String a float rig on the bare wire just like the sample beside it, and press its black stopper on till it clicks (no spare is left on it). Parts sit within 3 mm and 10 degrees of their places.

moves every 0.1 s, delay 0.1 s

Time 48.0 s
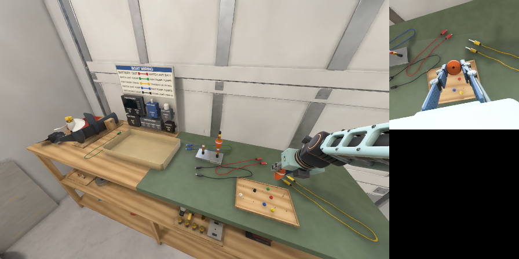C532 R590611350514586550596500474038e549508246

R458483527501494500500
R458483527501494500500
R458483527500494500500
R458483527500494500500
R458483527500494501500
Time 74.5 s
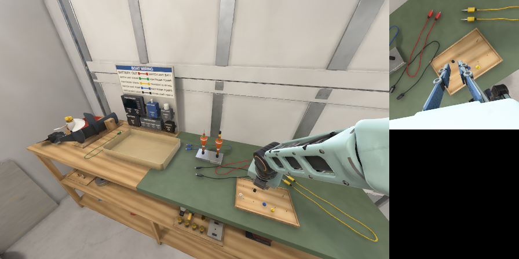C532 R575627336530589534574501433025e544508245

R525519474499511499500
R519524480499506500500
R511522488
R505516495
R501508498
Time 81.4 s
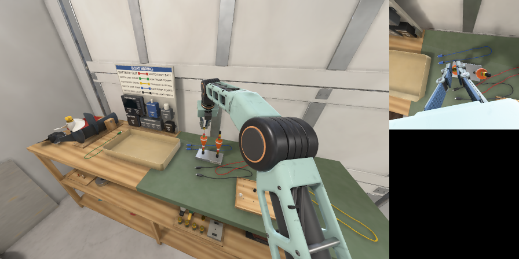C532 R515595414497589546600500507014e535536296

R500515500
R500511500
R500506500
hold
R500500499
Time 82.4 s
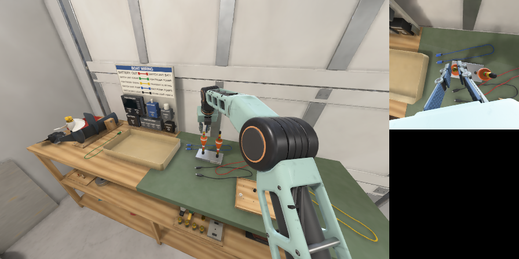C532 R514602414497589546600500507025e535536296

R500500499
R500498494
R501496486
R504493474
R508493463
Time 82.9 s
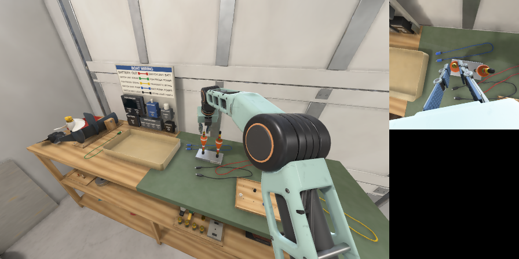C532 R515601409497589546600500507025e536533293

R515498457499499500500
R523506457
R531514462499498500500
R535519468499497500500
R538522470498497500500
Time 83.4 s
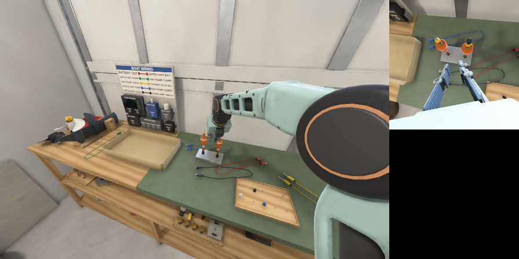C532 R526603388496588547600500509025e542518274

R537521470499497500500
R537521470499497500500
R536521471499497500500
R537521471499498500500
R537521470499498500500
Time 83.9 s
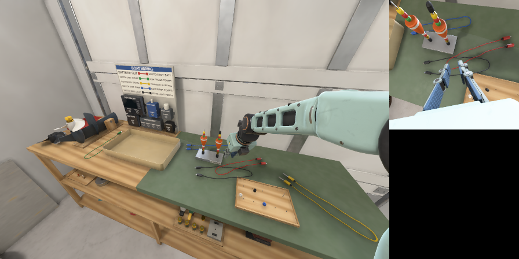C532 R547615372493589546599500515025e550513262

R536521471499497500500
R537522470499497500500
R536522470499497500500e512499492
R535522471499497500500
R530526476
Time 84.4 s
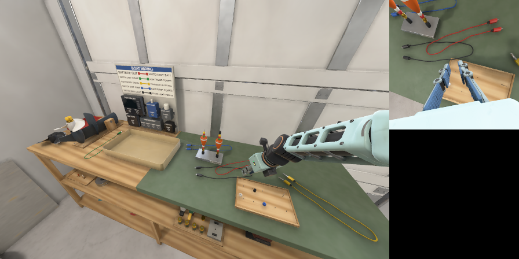C532 R567627356491589545598500520025e558512256

R523529481500498500500
R513525489
R506517495
R500508499
hold
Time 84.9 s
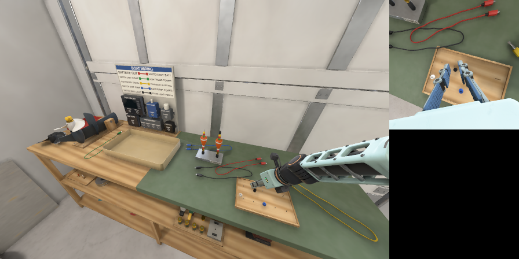C532 R576639349489589544598500522025e567514257

R500500500
hold
hold
R500503500
R500506500
R499510500499500500500
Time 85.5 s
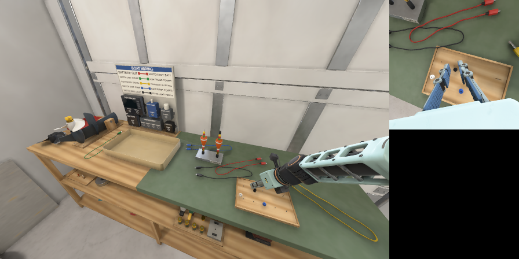C532 R576640349490589544598500522025e568515259

R499513500
R500511500
R500507500
R499504500
hold
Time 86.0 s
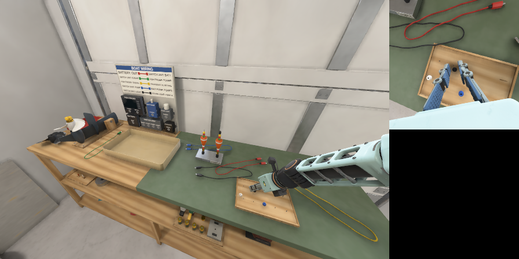C532 R576645349490589544598500522025e571517262

hold
R500500500500500500475
hold
hold
hold
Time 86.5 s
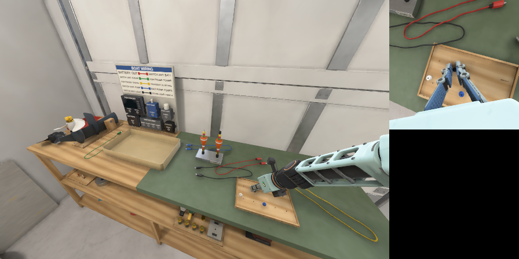C532 R575646349490589544598500522013e571517262

hold
hold
hold
hold
R500493500
R499484501
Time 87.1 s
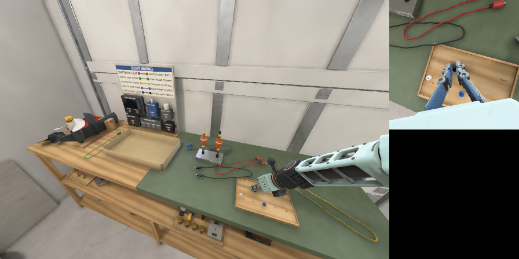C532 R575646349490589544598500522012e571517262

R496471504
R490462509
R479461518500502499500
R470468526500503499500
R465472531500503500500
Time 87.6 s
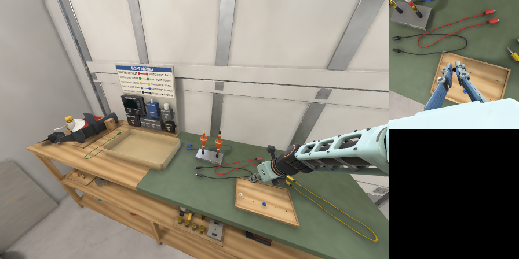C532 R568628355491589544598500520012e558512256

R464474531500503501500
R464474530500503500500
R463474531501503500500
R463474531501503500500
R464474531
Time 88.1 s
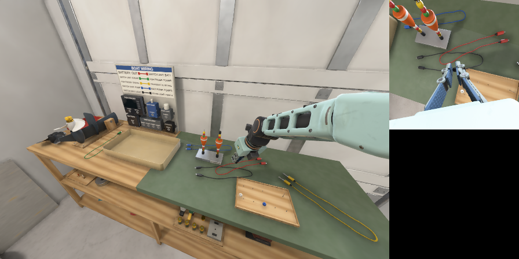C532 R550614370493590544599500516012e551512261

R463473531501502500500
R464474531501503501500
R463474531501503501500
R464475531500503500500
R466477535501503500500
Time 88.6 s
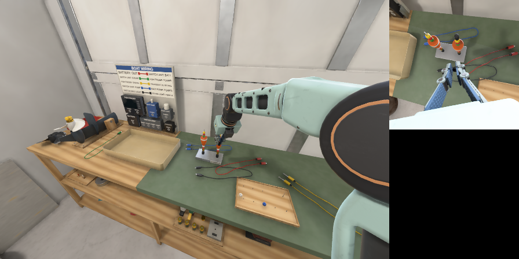C532 R530600387495590544599500510012e544517271

R469481540501503500500
R477488543
R483493544
R491498534
R496501522
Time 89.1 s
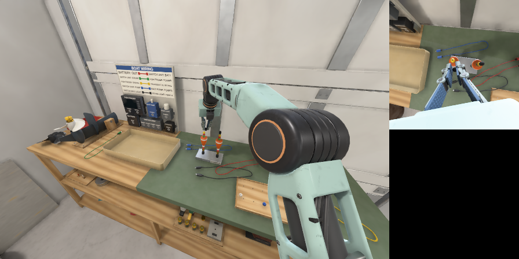C532 R515591408497590543600500506012e536532292

R499499510
hold
hold
R501500500
hold
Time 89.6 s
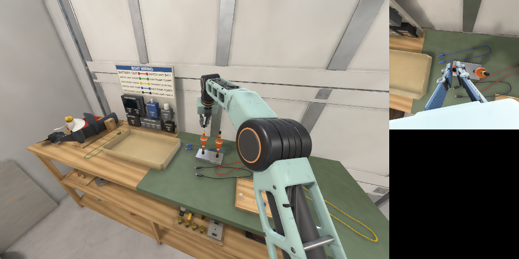C532 R514591413497589545600500506012e534538297

hold
R500504501
R500507501500499500500
R500509501
R500508500
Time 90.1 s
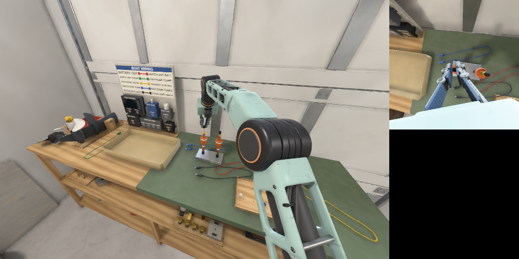C532 R514593414496589545600500507012e535538297

R500507500
R500506500
hold
hold
hold
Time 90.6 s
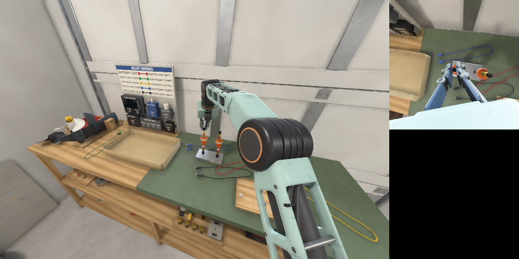C532 R514596414496589545600500507012e535538297

R500500500
hold
R500503500
R500505500
R500508500
R500510500499500500500
R500514500
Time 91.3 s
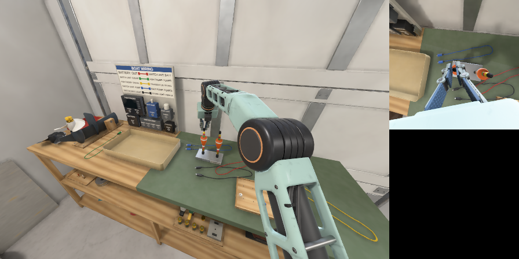C532 R514597414496589545600500507012e535537297

R500518500
R500521500497500499500
R500523500
R500523500
hold
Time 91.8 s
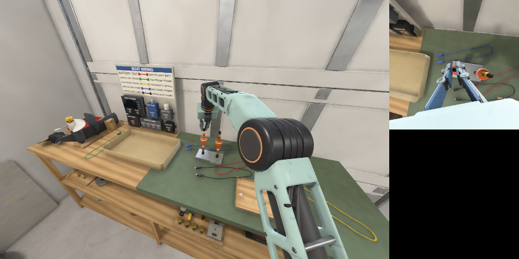C532 R514597415496589546600500507012e535538298

hold
R500519500
R500515500
R500510500498500500500
R500505500
R500501500
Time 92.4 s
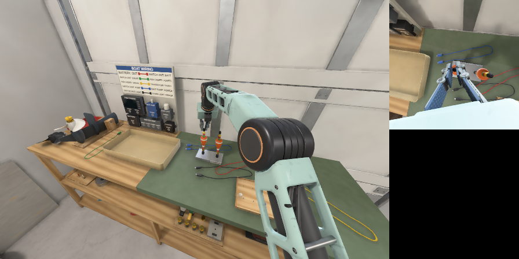C532 R514597414496589545600500507012e535537297

R500498500
R500498500500500500500
hold
hold
hold
R500500500500500500518
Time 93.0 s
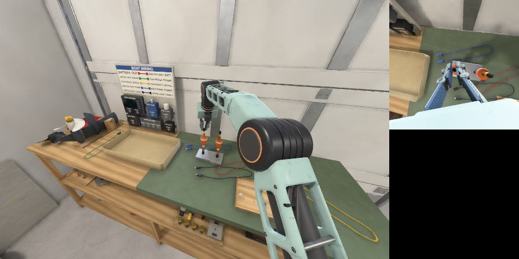C532 R514597414497590544600500507012e535538297

hold
hold
hold
R500500498
R501498492
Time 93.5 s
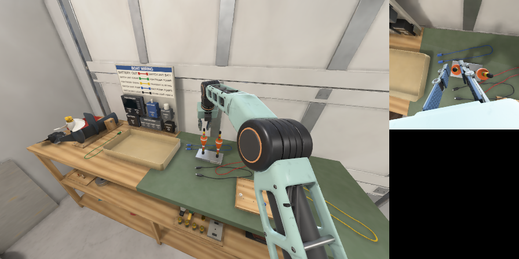C532 R514597414497590544600500507030e535538297

R502494485500500500540
R502487471
R503483459
R503480453
R503482456
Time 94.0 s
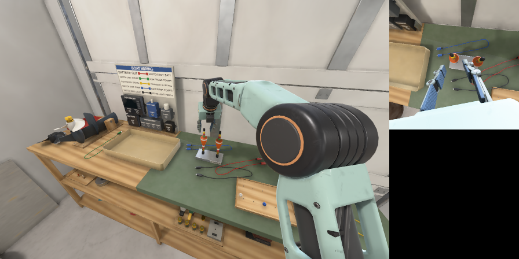C532 R515591399497589545600500507058e537526285

R502487467
R502492480
R501497492
hold
hold
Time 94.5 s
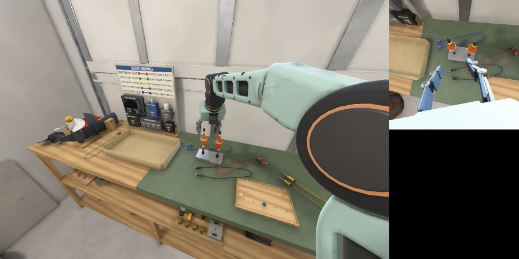C532 R516586386497589545600500507070e539516270

hold
hold
hold
hold
hold
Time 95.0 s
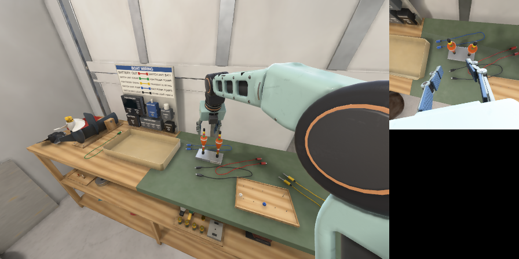C532 R516586386497590544600500507070e539517270

hold
hold
hold
hold
hold
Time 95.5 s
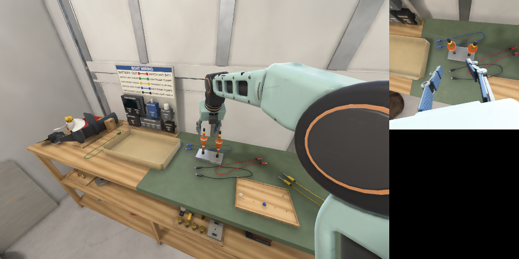C532 R516586387497590544600500507070e539517270

done
